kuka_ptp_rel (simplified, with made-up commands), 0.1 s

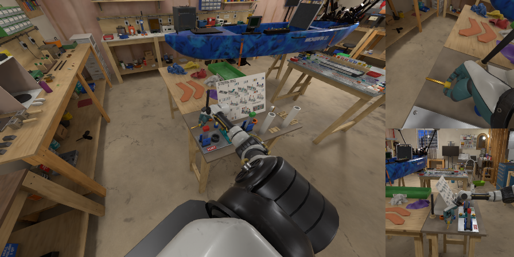R joints 17 44 69 58 -55 12, 499 -524 896, 9 38 -92, 92 -39 -7, 6, tips 15 31 124, 15 61 126, 7 44 64, -10 40 57, -21 40 52. Torso joints 444. Base. Head -41 47. Camera 51 -60 1546, 51 -45 -73, -66 -75 0

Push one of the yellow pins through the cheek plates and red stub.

PTP_REL {A1 -0.63, A2 -3.03, A3 4.94, A4 -7.36, A5 -4.44, A6 7.44}
GRIP(0.0)
SET_ring({ring_x -1.0, ring_y 0.9, ring_z -0.8})
SET_little({little_x -0.8, little_y 1.2, little_z -1.2})
